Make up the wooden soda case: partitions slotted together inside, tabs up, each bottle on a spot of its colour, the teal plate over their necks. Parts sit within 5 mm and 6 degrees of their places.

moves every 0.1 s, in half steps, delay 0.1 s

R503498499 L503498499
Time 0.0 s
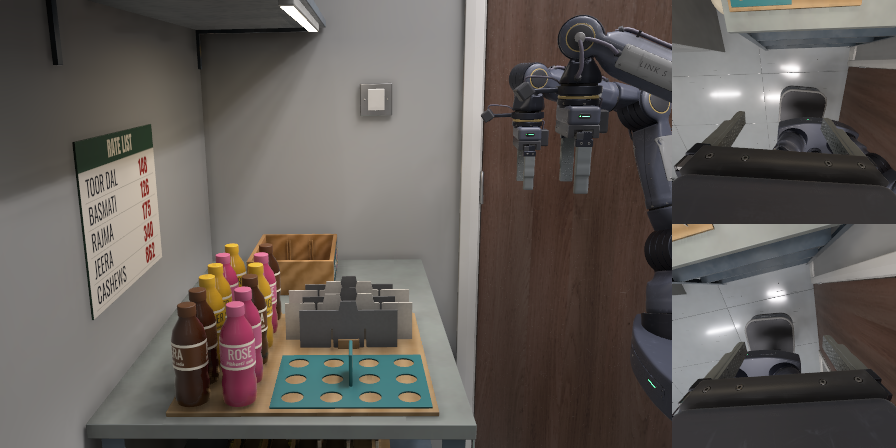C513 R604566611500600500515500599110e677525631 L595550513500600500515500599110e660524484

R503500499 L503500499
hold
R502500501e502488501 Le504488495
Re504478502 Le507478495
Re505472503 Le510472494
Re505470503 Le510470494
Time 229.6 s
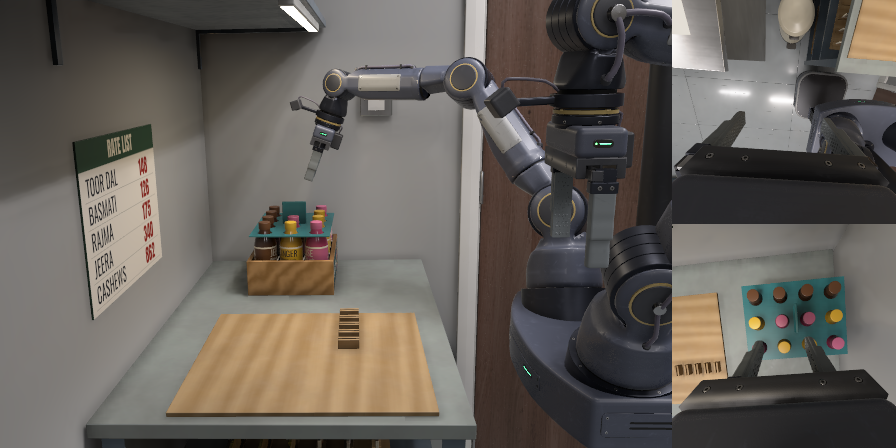C513 R485563637465594502504500600070e578504599 L561550415500600500505500600110e638502425

R560490460
R542492474
R522496486
hold
hold
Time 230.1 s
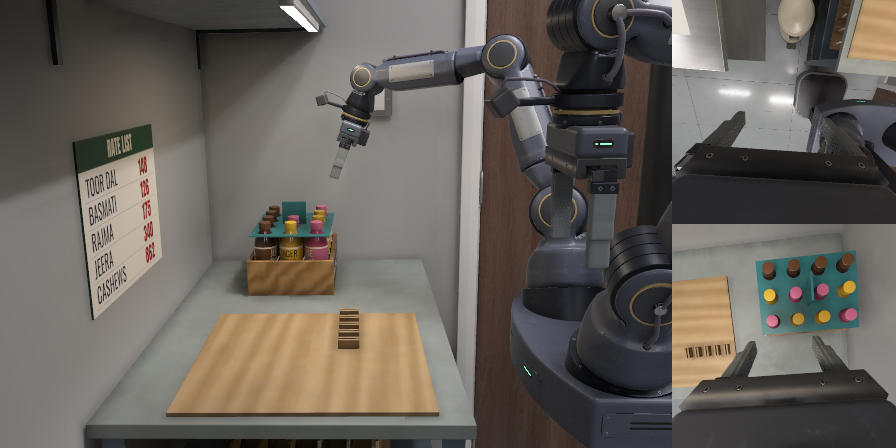C513 R497561630465594502504500600080e587498596 L561550415500600500505500600110e638502425

hold
hold
R503498499
R504498497
hold
hold
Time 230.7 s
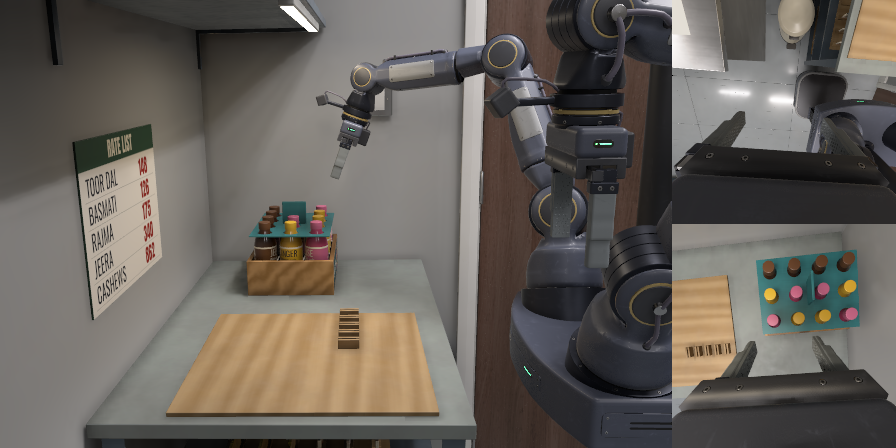C513 R497561629465594501504500600080e588498596 L561550415500600500505500600110e638502425

hold
hold
hold
hold
hold
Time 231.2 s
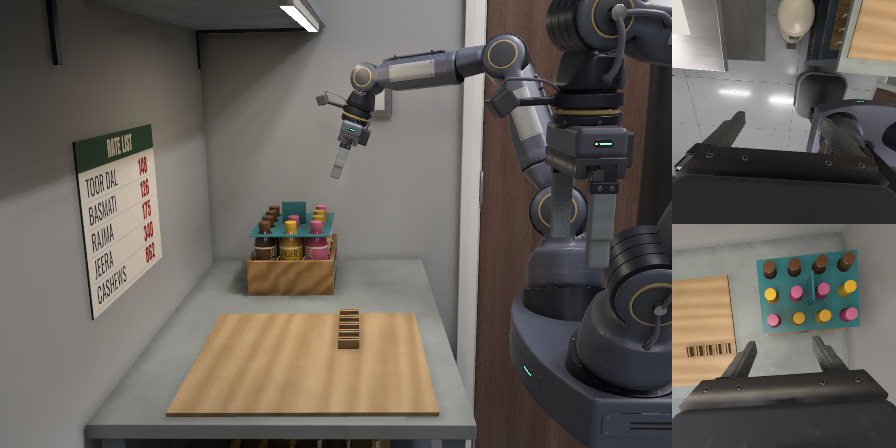C513 R497561629465594501504500600080e588498596 L561550415500600500505500600110e638502425

hold
hold
hold
hold
hold
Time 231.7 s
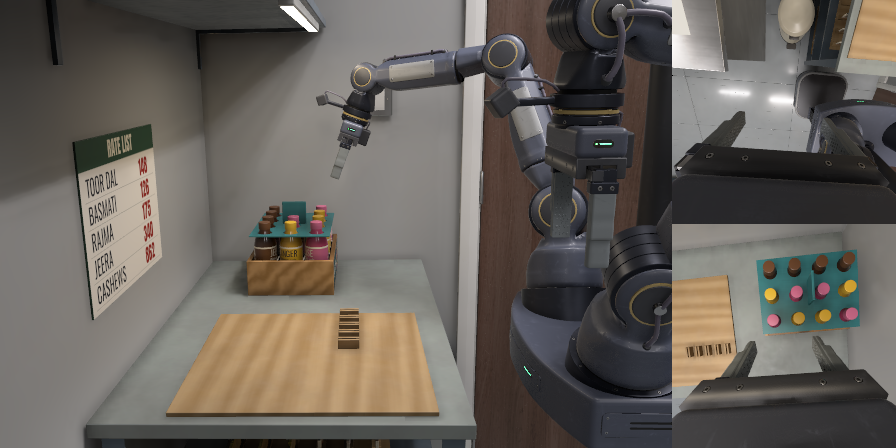C513 R497561629465594501504500600080e588498596 L561550415500600500505500600110e638502425

done
